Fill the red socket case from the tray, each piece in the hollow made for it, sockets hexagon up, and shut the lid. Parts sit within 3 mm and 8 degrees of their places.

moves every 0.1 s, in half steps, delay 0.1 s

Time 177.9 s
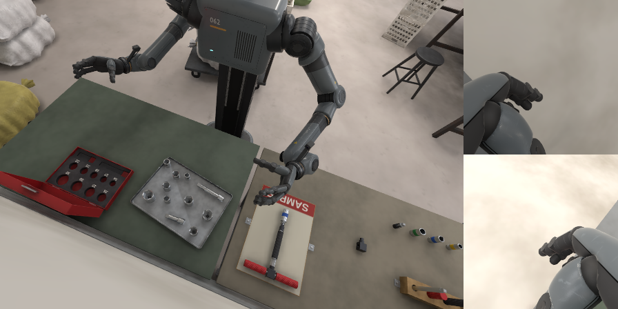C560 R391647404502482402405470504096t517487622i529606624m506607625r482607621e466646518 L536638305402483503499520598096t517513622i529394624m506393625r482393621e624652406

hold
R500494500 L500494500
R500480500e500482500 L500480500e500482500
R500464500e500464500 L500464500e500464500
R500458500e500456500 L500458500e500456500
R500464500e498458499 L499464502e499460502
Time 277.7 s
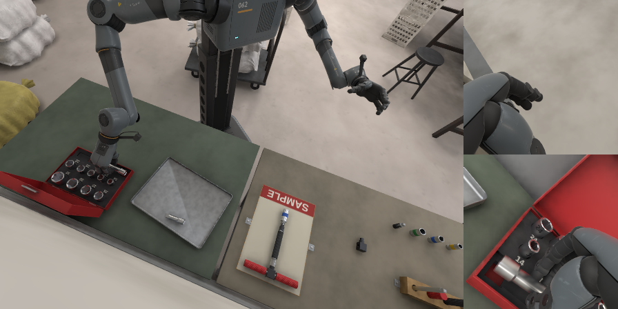C560 R404700335486599505464499407013t517531624i525560625m506561624r487542557e408610435 L639628384431483429427520566096t517513622i529394624m506393625r482393621e624642516

R502508501e501502498
R500508500e502504496
R500508500e502506496
R502508501e502508501
R502508501e503510499
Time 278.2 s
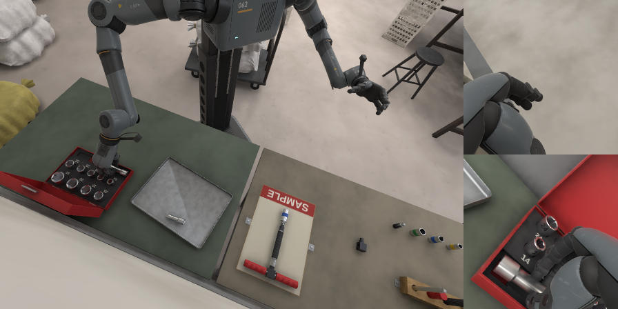C560 R405703335487599505464499407013t517531624i525560625m506561624r487542557e408612435 L639628384431483429427520566096t517513622i529394624m506393625r482393621e624642516

Re501504498
hold
hold
Rt501513496r500501500
R500500500t500506498i500496499m500497499
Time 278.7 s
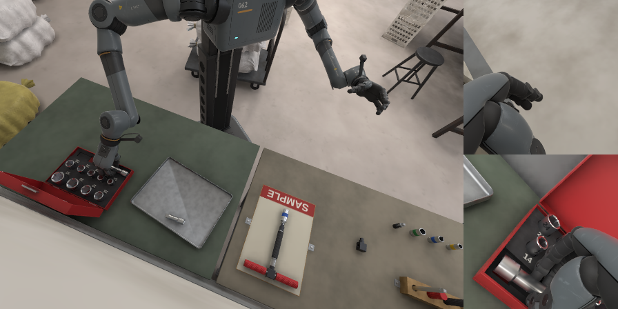C560 R405704335487599505464499407013t516531624i525560625m506561624r486542557e409612434 L639628384431483429427520566096t517513622i529394623m506393625r482393621e624643516

Rt500499500i500501500m500501500r500499500
Rr500499500
Rt500498500i500502500m500502500
Rt500497500i500502500m500502500
Rt500496500i500503500m500503500
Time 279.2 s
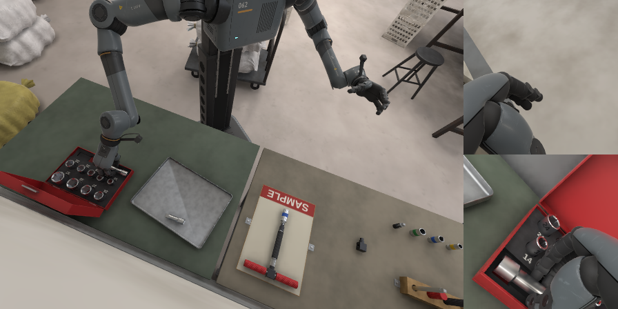C560 R405704335487599504464499407015t516531624i525562625m506562625r487542557e409613434 L639628384431483429427520566096t517513622i529394624m506393625r482393621e624642516

Ri500503500m500503500
Rt500495501i500504500m500503500
hold
Rt500494501i500504501m500503500
Rt500493501
Rt500492501
Ri500504501m500503501
Rt500491501
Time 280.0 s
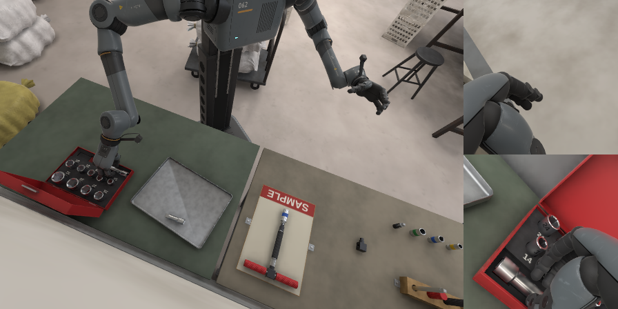C560 R405704335486599504464499407017t517531623i525563624m506564624r487542557e409613435 L639628384431483429427520566096t517513622i529394623m506393625r482393621e624643516

Rt500490501i500505501
Rt500489501m500504501
hold
Rt500488502
Rt500492502i500504501m500503501r500498510
R500488500t500491502
R500464500t500494501
R516450487t500497500i500502500
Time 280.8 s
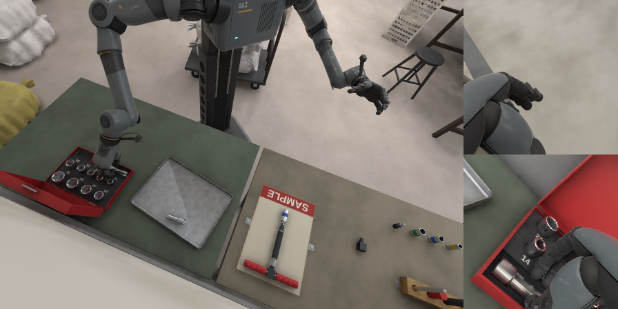C560 R405700335487599504464499407026t517524624i525567625m506567625r487540566e408610435 L639628384431483429427520566096t517513622i529394623m506393625r482393621e624643516

R547452466499500497500t500502500e496474472
R570466447498500495500t500502500e502490453
R582486439498498495500
R584498435498498495500
R585500436499498493500
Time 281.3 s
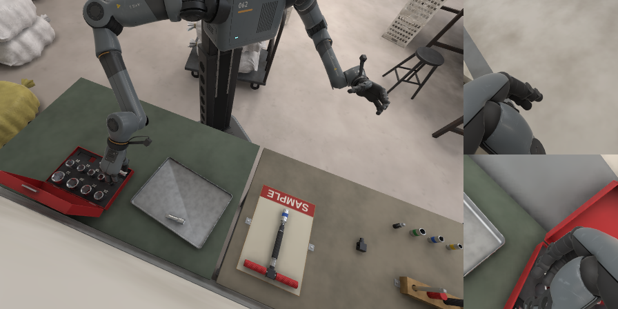C560 R421693323490599503465499406025t517526624i525567625m506567625r487540566e408608426 L639628384431483429427520566096t517513622i529394624m506393625r482393621e624642516

R587500437499498493500e524530437
R587500437497498492500e530534439
R587500437497498492500e535540443
R586500439497498492500e540544445
R587500437497498492500e546542443
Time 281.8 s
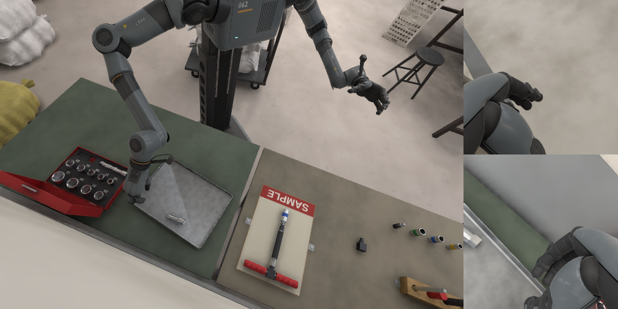C560 R445693306497600501466500406025t517526624i525567625m506567625r487540566e416618409 L639628384431483429427520566096t517513622i529394624m506393625r482393621e624642516

R586500439496498494500
R583506442498498495500
R577514446498498495500
R561524458498500495500
R536532476
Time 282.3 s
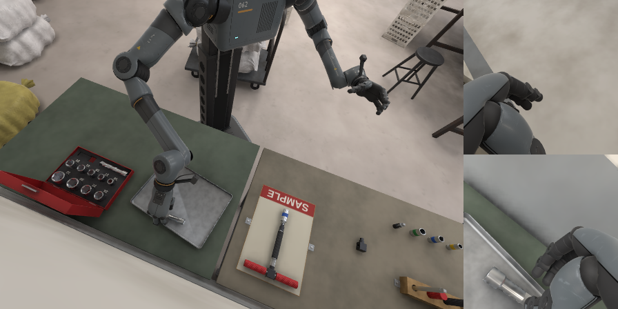C560 R467695289502600499467500406025t517526624i525567625m506567625r487540566e431630394 L639628384431483429427520566096t517513622i529394623m506393625r482393621e624642516

R515526489
R503512497
R499502502
R499500502
hold
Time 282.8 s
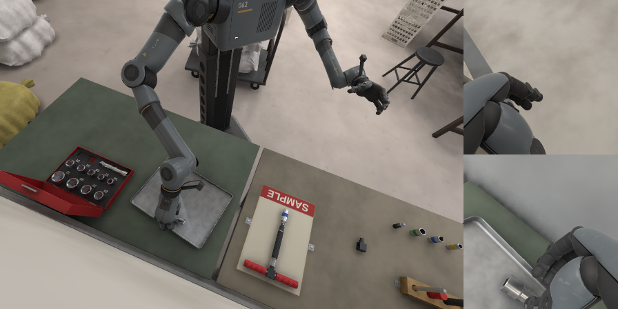C560 R470700287503600499466500406025t517526624i525567625m506567625r487540566e437634391 L639628384431483429427520566096t517513622i529394624m506393625r482393621e624642516

R499508502498498499500t500506500i499494500m500495500
R498522504
R498532504t500506500i499494500m500494500
R500532500t500506500i499494500m500494500
R502526501t500501500i499494500m500494500
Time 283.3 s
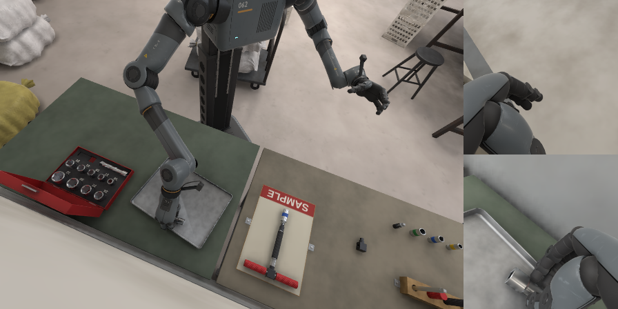C560 R470705287504600498467499406014t517531625i525561625m506561625r487540566e439636392 L639628384431483429427520566096t517513622i529394624m506393625r482393621e624642516

Rt501506498i500497499m500499499
Rt502512496i500496498m500497498r500501498
Rt502517495i500494497m500495497r500500497
Ri499493497r500500497
Rr500500497
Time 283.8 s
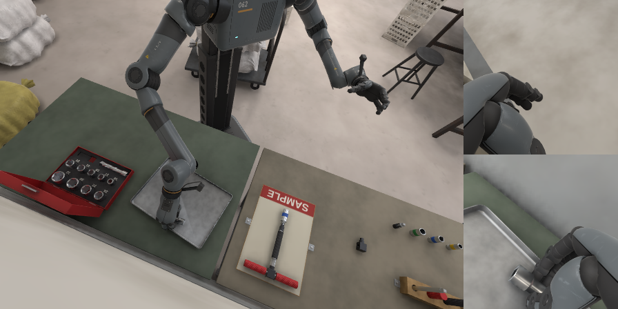C560 R470706288503600498467499406013t517531624i525561625m506561625r487540564e439637392 L639628384431482429427520566096t517513622i529394624m506393625r482393621e624642516

Rr500500497
Rr500500497
hold
R498496499r500500497
R498470499
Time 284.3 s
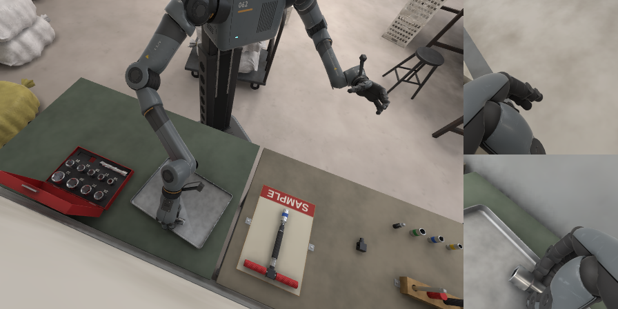C560 R470706288504600498467499406013t517532624i525561625m506561625r487540560e439637392 L639628384431482429427520566096t517513622i529394624m506393625r482393621e624642516

R484446506e465468507
R459440526501500503500m500494497r500501499
R435452542500502504500
R418476550502502505500
R410492553502502505500i499492498r500501499
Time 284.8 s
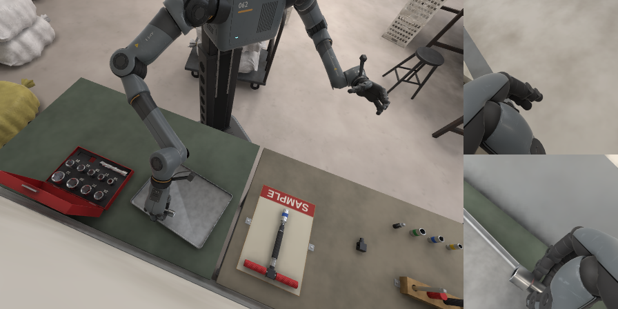C560 R457695296500600499467499406013t517532624i525561625m506561624r487541558e425627399 L639628384431482429427520566096t517513622i529394623m506393625r482393621e624642516

R410496555502502505500
R410498555504502506500e454450548
R410498555503502508500e460448544
R411496556503502508500e466452544
R410496555503502508500
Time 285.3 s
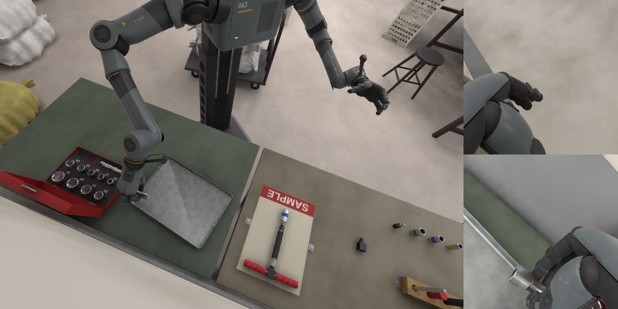C560 R435694309495600501465499406013t517532624i525561625m506561624r487542557e415616411 L639628384431483430427520566096t517513622i529394624m506393625r482393621e624642516

R408498554503500508500
R410498555503502508500
R411496556503502508500
R411498556503502508500
R410498555503502508500
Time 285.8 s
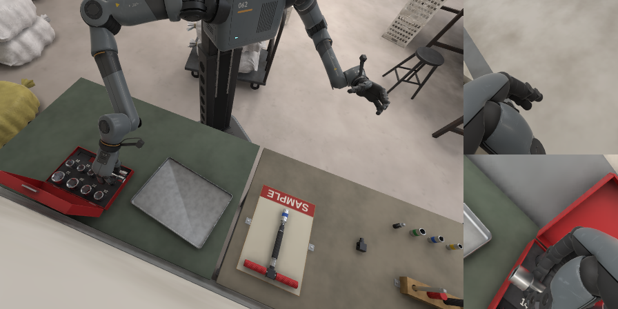C560 R407694326487599504464499407013t517532624i525561625m506561624r487542557e408605427 L639628384431483429427520566096t517513622i529394623m506393625r482393621e624642516

R410498555503502508500
R411498556503502508500e496498550
R411498556503502508500e501520559
R415502553503502508500e508538560
R423512550e513548551
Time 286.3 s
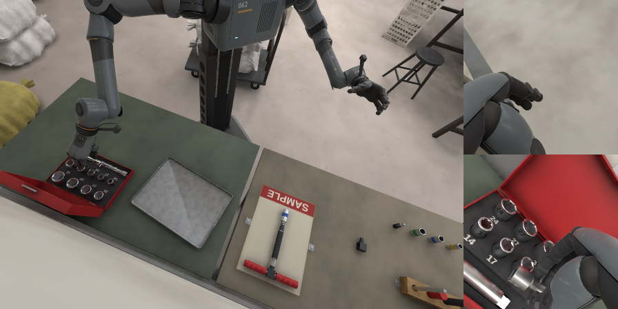C560 R384693340481598507463499407013t517532624i525561625m506561624r487542557e407605439 L639628384431483429427520566096t517513622i529394623m506393625r482393621e624642516

R440520540503500503500e517550537
R464530524e515544517
R485526511501500503500e509528504
R497512503e504510502
Rt503515496i499491497m500494498r500501500e500500500
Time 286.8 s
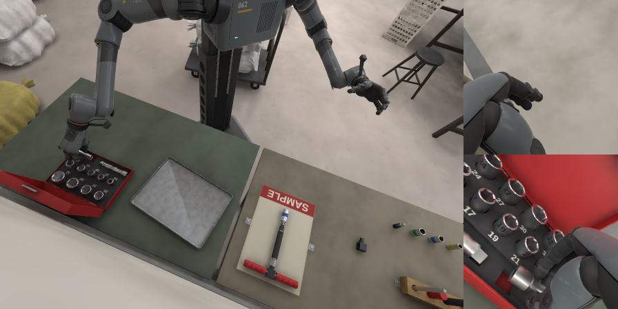C560 R372699347479597508463500407013t517532624i525561625m506561624r487542557e410616447 L639628384431483429427520566096t517513622i529394623m506393625r482393621e624642516

hold
hold
hold
hold
R504500502499498497500
R507502503498494495500
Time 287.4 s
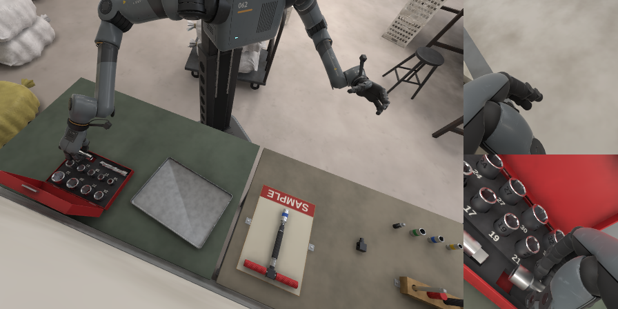C560 R373699347479597508463499407013t517532624i525561625m506561625r486543557e410616447 L639628384431483429427520566096t517513622i529394624m506393625r482393621e624642516

R507504503498494495500
R504506502
R502506501501500498500
R500506500
R500508500
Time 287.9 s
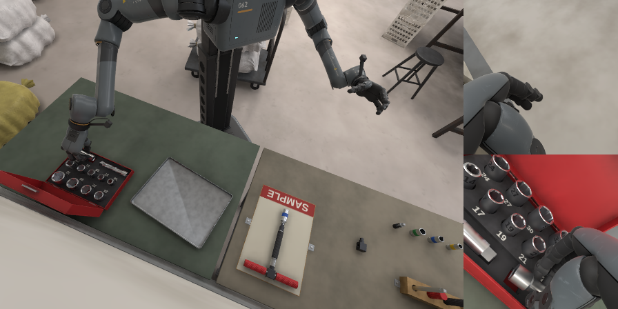C560 R374701348482598507466500406013t517532624i525561625m506561625r486543557e410615447 L639628384431483429427520566096t517513622i529394623m506393625r482393621e624642516

R500508500
R500506500
R502502501
hold
hold
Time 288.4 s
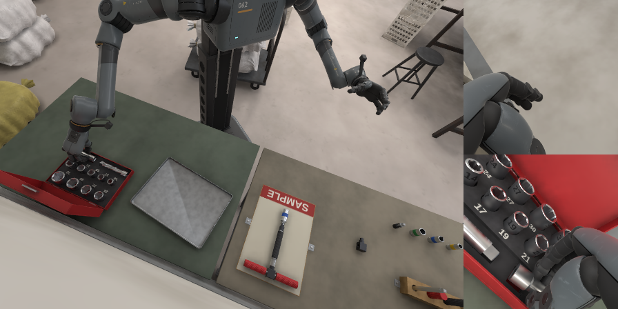C560 R374703348482598507466500406013t517532624i525561625m506561625r486543557e410616447 L639628384431483429427520566096t517513622i529394623m506393625r482393621e624642516

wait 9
Rt501511497i499493498m500495498
Rt500504499i500498499m500498499
Rt500499500i500501500m500501500
Rt500499500i500501500m500501500
Rt500498500i500501500m500502500
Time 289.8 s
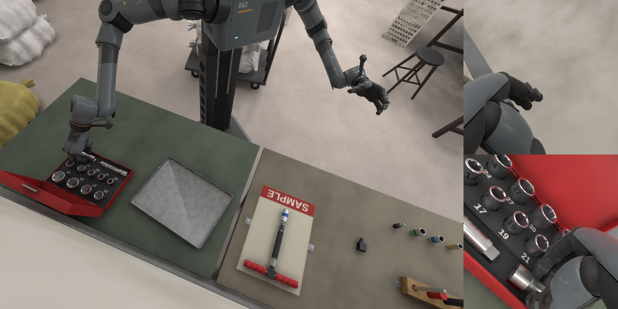C560 R374703348482598507466500406015t517532624i525563625m506563625r486543557e410616447 L639628384431483429427520566096t517513622i529394624m506393625r482393621e624642516

Rt500497500i500502500m500502500
Rt500495500i500503500m500503500
Rt500494500m500502500
hold
Rt500494501
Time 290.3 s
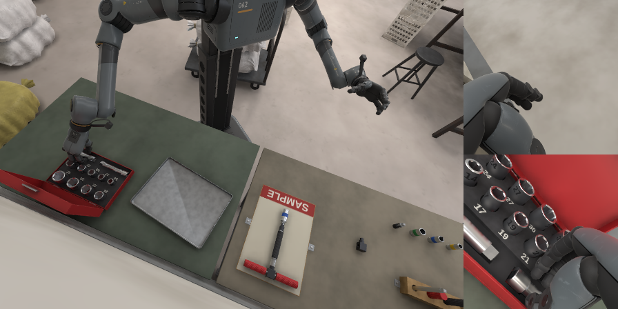C560 R374703348482598507466500406019t517530623i525566625m506565625r486543557e410616447 L639628384431483429427520566096t517513622i529394623m506393625r482393621e624642516

Rt500494501
Rt500494501
Rt500494501m500502500
hold
hold
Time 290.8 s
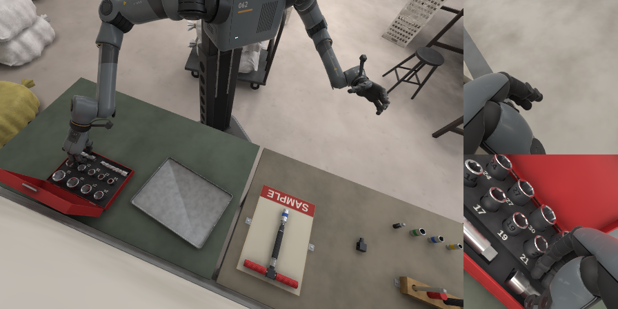C560 R374702348482598506466500406021t518528624i525566625m506564624r486543557e410617447 L639628384431483429427520566096t517513622i529394623m506393625r482393621e624642516

Rt499494501m500503501
Rt499493501
hold
hold
hold
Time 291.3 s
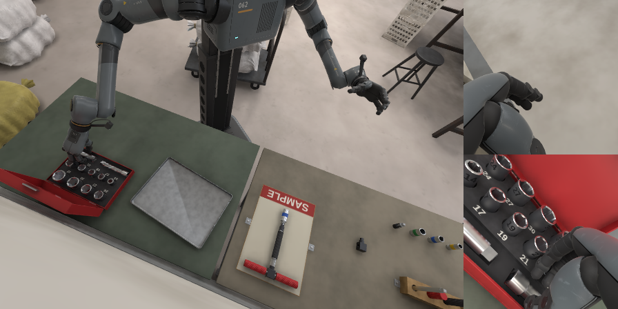C560 R374702348482598506466500406022t517528624i525566625m506566625r486543557e410616447 L639628384431483429427520566096t517513622i529394624m506393625r482393621e624642516

Ri500501500
hold
Rt499493501
R499490502t499488500i501506499m500507500r500499504
R500466500t499481500i501510500m500513500r500499505
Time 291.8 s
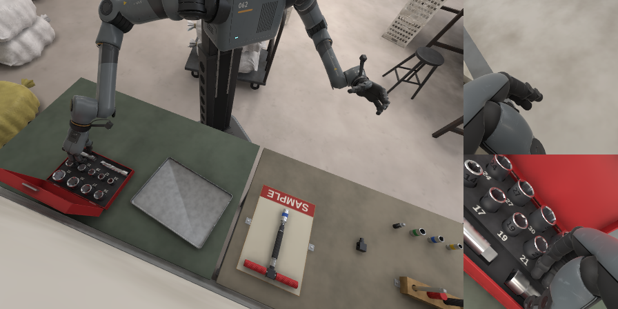C560 R374702348482598507466500406026t517525624i525568625m506567625r486543558e410616447 L639628384431483429427520566096t517513622i529394623m506393625r482393621e624642516

R499438497t499476499i501514500m500520499r500499505e495474517
R499412491497498497500t500489499i501512500m500519499r500499505e499482523
R503400484496496494500t500499500m500507500r500499504e501490522
R503396473499494493500m500499500r500499504e501502507
R507402457499492493500t500503500m500496500e504520486
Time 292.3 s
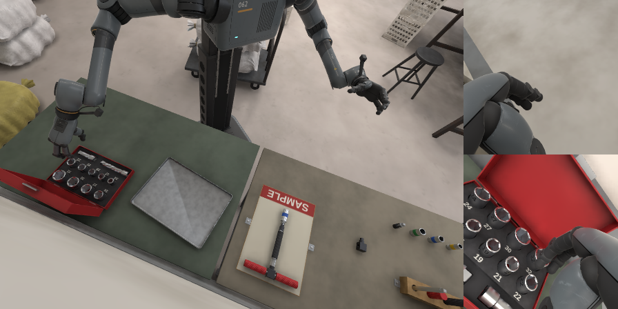C560 R374681346485599504468499405061t516507624i527583625m506587624r487541565e410612452 L639628384431483429427520566096t517513622i529394624m506393625r482393621e624642516

R511416437498492490500e504532460
R513426423498492490500t500501500e497516436
R512438414498494490500
R508444408497494492500
R502450403497492492500
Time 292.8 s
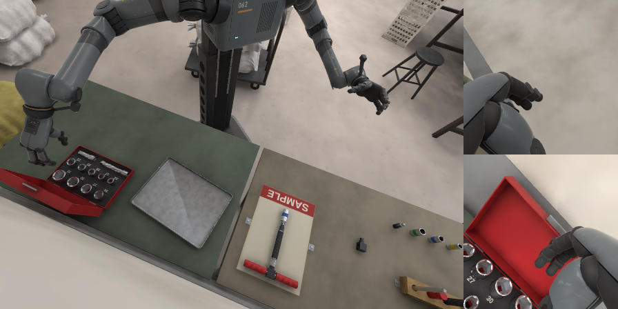C560 R378658323494600501476499403058t517510624i527583625m506584624r487540567e409614434 L639628384431483429427520566096t517513622i529394624m506393625r482393621e624642516

R492458406499492493500
R480470407499494493500
R472484421498496495500
R469496446497498497500
R476502470
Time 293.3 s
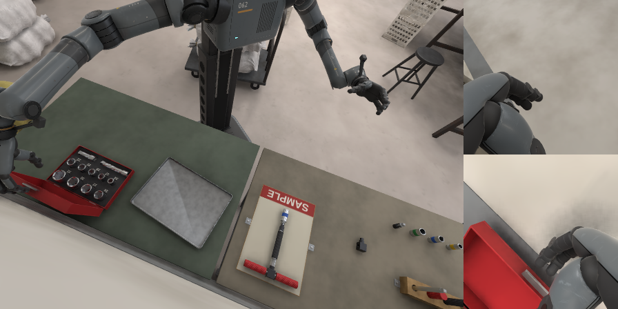C560 R373651301501600500481500402055t517510624i527583625m506579624r487540567e414607407 L639628384431483429427520566096t517513622i529394624m506393625r482393621e624642516

R484504487
Rm500509500
Rm500511500
Rm500514500
R492508494500504500500m500515500
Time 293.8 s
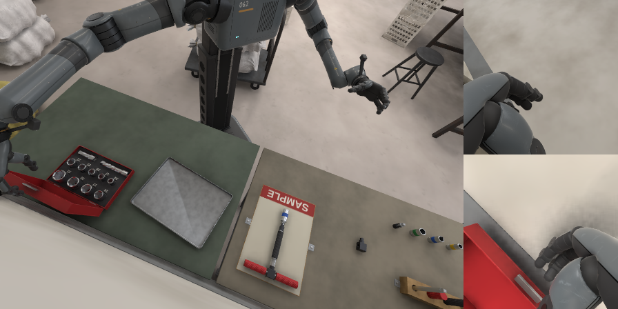C560 R373651301500600498482498402053t517510624i527583625m506575624r487540567e415607405 L639628385431482429427520566096t517513622i529394624m506393625r482393621e624642516

R496510505493506501500m500517500e485502535
R497510512484512502500m500517499
R497514512476518505500m500513499
R496516509471520507500
R496518505468520508500m500499500
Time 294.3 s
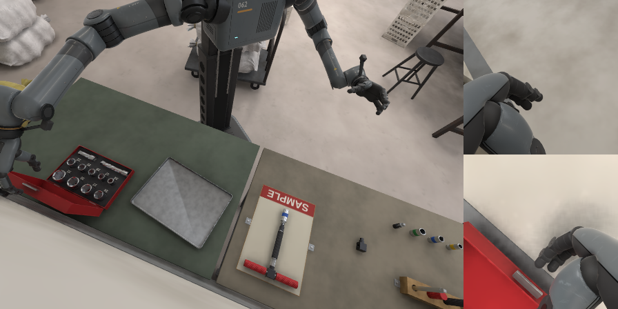C560 R372653302495598483474483405062t517510624i527583625m506593624r487540567e411611417 L638628384431483430427520566096t517513622i529394624m506393625r482393621e624642516

R498518499471518507500m500492501
R500516496476514505500m500491501
R500510496485508505500
Rm500497500
R500500500497500501500
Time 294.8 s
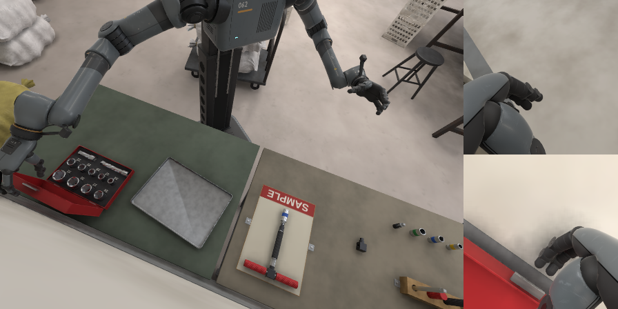C560 R370656301486593465463462415058t517510624i527583625m506584625r487540567e414624425 L639628384431483429427520566096t517513622i529394623m506393625r482393621e624642516

R499500502
hold
R500508500
R498522499
R497534497
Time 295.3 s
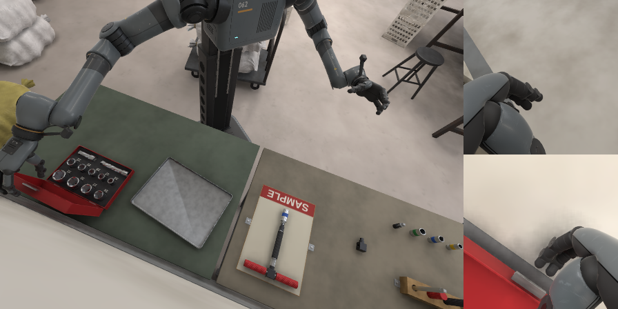C560 R370657301486592464464461415058t517510624i527583625m506584625r487540567e414624425 L639628384431483429427520566096t517513622i529394624m506393625r482393621e624642516

R498538495
R499536497
R500530500
R501518503503500499500
R503504508510500496500
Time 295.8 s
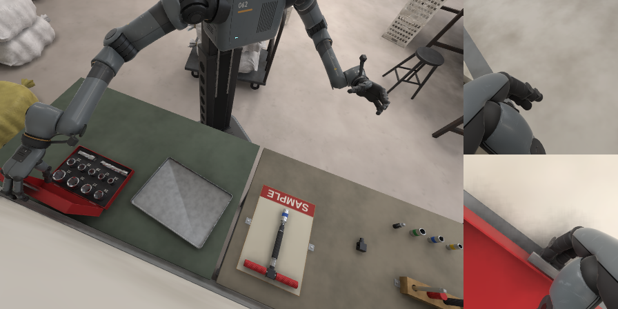C560 R370667300486592464463462415058t517510624i527583625m506584625r487540567e417628423 L639628384431483429427520566096t517513622i529394624m506393625r482393621e624642516

R504494512518500493500
R503490514524500489500
R505488515527502487500
R507486520529502488500
R509484525526500489500i500498500
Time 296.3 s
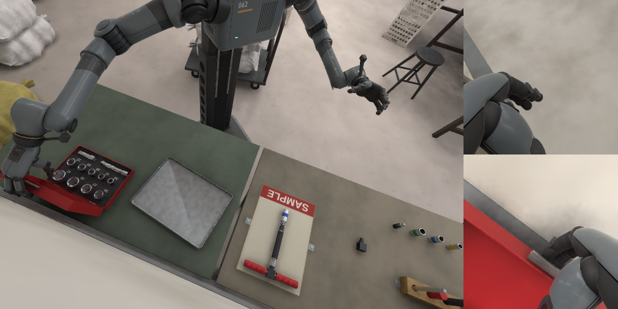C560 R372665305496599486460486409058t517510624i527584625m506584625r487540567e413618419 L639628384431483429427520566096t517513622i529394623m506393625r482393621e624642516

R511486526524500490500
R512490533516500494500m500499500
R519494547508500497500m500498500
R523500559500500500500
R524508562493500501500e494512582
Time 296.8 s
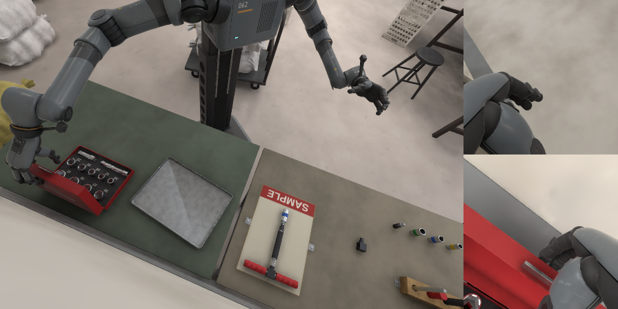C560 R376663315500600499460499408057t517510624i527583625m506584625r487540567e410614424 L639628384431483429427520566096t517513622i529394624m506393625r482393621e624642516

R525516560487500505500m500499499
R525522558479500509500
R525530554474500511500i500501500m500501500
R522536551474500511500
R522542546474498511500
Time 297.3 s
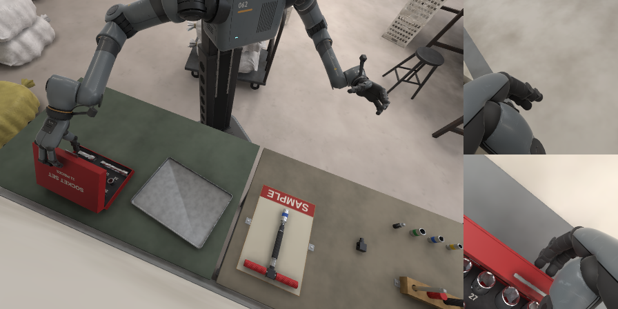C560 R382669331492598481461479410057t517510624i527583625m506583624r487540567e413623448 L639628384431483429427520566096t517513622i529394623m506393625r482393621e624642516

R522546542474498511500
R520550539474500511500
R520554535475500509500
R517556531476498510500t501502500
R514558528476500511500
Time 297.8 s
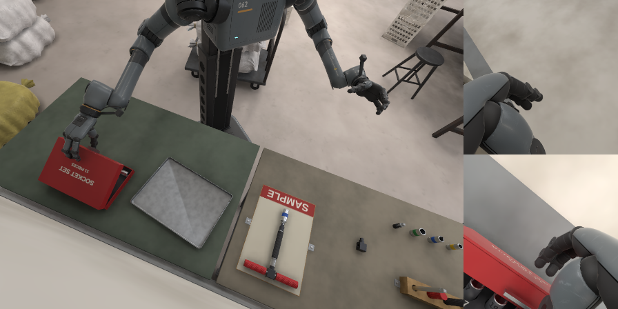C560 R386683342482588456465452419058t516509624i527584625m506584625r487540567e436645466 L639628384431483429427520566096t517513622i529394624m506393625r482393621e624642516

R512556522476500510500
R509550515482500507500
R507540509487500505500
R504530506490500504500t501503500
R501522503492500503500
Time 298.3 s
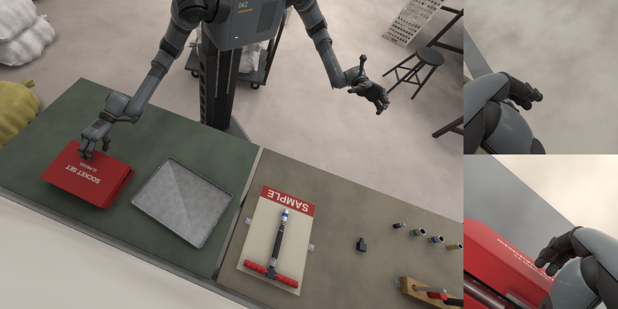C560 R388695346476578442469437429058t517509624i527584625m506584625r487540567e453655465 L639628384431483429427520566096t517513622i529394623m506393625r482393621e624642516

R501514503495500502500
R501508503
R500506500
R498504499498500499500
hold
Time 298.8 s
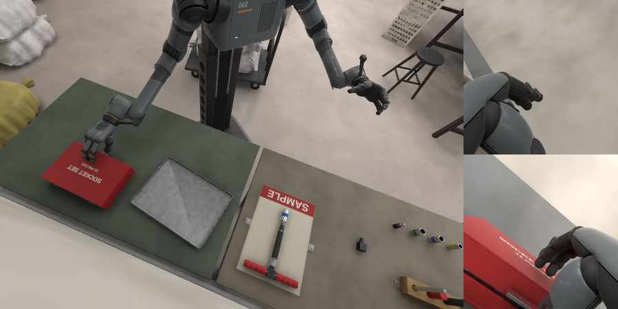C560 R388698346475576440470435431057t517510624i527584625m506584625r487540567e455656464 L639628384431483429427520566096t517513622i529394624m506393625r482393621e624642516

R500502500499500502500
R500502500t500503499
R500502500
R498502499t499503500
R499504502498500499500
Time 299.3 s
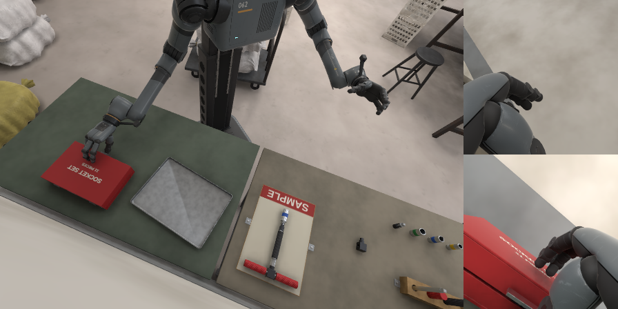C560 R388699346474575439470434431057t517510623i527584625m506584625r487540567e455657463 L639628384431483429427520566096t517513622i529394624m506393625r482393621e624642516

hold
R500502500
R498502499
R498504499
R500504500
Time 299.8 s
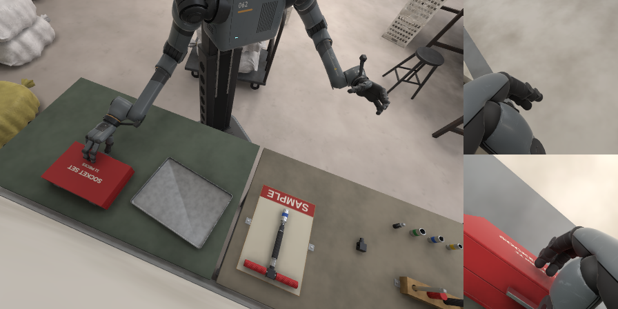C560 R388699346474575439470433432056t517511624i527584625m506584625r487540567e455657463 L639628384431483429427520566096t517513622i529394623m506393625r482393621e624642516

R500504500t500501500
hold
Rt500499500
hold
Rt500498500
R504500510t500494500i500504500m500504500
R511498526t500489500i501510500m500510500
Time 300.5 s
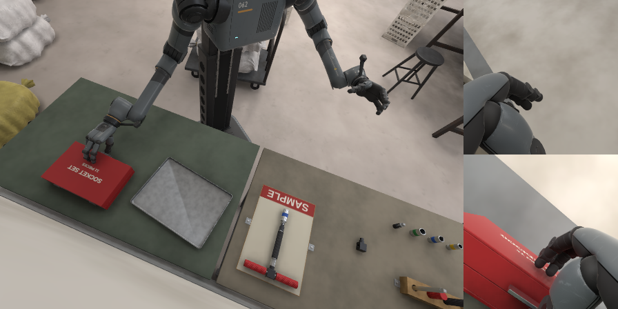C560 R388700346474575439470433432056t516511624i527584625m506584625r487540567e455657462 L639628384431483429427520566096t517513622i529394624m506393625r482393621e624642516

R517486542t500485500i501514500m500515500
R520462552t500483499i501513500m500517500
R514440549t501486498i501510499m500514500
R505420535i501507499
R496408520i501505499
